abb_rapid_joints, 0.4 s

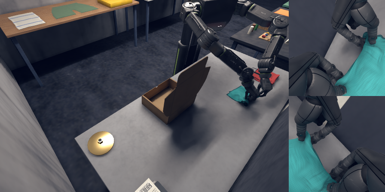R joints 82 9 -118 59 71 -28 42, 639 9 47, 0 0 -100, 87 50 1, 3, tips 12 27 105, 21 41 105, 6 43 106, -8 34 48, -18 34 44. L joints 84 26 -119 77 50 -35 69, 624 106 47, 0 0 -100, -97 24 0, 3, tips 13 -30 105, 22 -44 106, 5 -47 105, -8 -34 49, -18 -33 45. Torso joints 762. Base. Camera 1104 -864 796, -66 22 -71, 31 95 1
T_ROB_R: MoveAbsJ [81.9,8.6,-118.4,59.5,70.7,-27.6,41.7], vmax, fine, tool0;
T_ROB_R: g_MoveTo 2.6;
T_ROB_R: Set_thumb [12.2,27.1,104.7];
T_ROB_R: Set_index [20.5,41.5,105.3];
T_ROB_R: Set_middle [5.9,43.0,105.8];
T_ROB_R: Set_ring [-8.0,33.8,48.5];
T_ROB_R: Set_little [-17.8,33.6,43.8];
T_ROB_L: MoveAbsJ [84.2,25.6,-119.0,77.2,50.0,-34.8,68.7], vmax, fine, tool0;
T_ROB_L: g_MoveTo 3.1;
T_ROB_L: Set_thumb [12.9,-29.6,104.7];
T_ROB_L: Set_index [21.8,-43.7,106.0];
T_ROB_L: Set_middle [5.1,-46.9,105.1];
T_ROB_L: Set_ring [-8.0,-33.5,49.5];
T_ROB_L: Set_little [-17.6,-33.0,44.7];
Set_torso [762.1];
Set_base [0.0,0.0,0.0];

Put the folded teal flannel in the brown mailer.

T_ROB_R: MoveAbsJ [93.3,21.1,-116.6,87.9,59.8,-38.1,57.7], vmax, fine, tool0;
T_ROB_R: g_MoveTo 0.5;
T_ROB_R: Set_thumb [14.2,44.1,99.0];
T_ROB_R: Set_index [17.3,32.7,101.5];
T_ROB_R: Set_middle [4.6,34.6,101.4];
T_ROB_R: Set_ring [-8.8,34.6,47.4];
T_ROB_R: Set_little [-18.1,35.3,42.2];
T_ROB_L: MoveAbsJ [94.0,32.3,-117.1,98.3,49.8,-47.2,74.6], vmax, fine, tool0;
T_ROB_L: g_MoveTo 0.0;
T_ROB_L: Set_thumb [13.9,-46.3,98.8];
T_ROB_L: Set_index [18.1,-34.1,102.2];
T_ROB_L: Set_middle [4.5,-40.6,101.9];
T_ROB_L: Set_ring [-8.9,-35.3,47.3];
T_ROB_L: Set_little [-17.6,-34.0,43.2];
Set_torso [763.2];
Set_base [-0.2,0.0,0.0];
